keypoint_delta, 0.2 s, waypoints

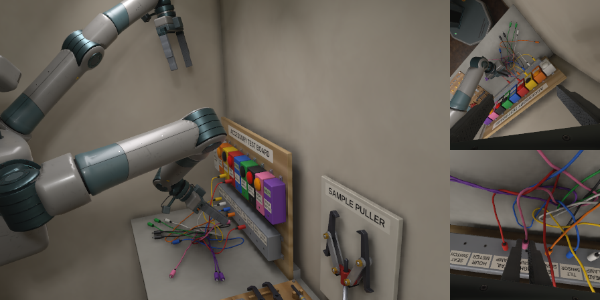R -44 616 1222, 68 71 18, -26 1 97, 13. L -161 86 1394, 22 97 -6, 28 0 96, 128. Base. Camera 1572, -2 28 96, 100 6 0

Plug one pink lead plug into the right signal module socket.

R516505504495501525499500500 L500500500 B500500500
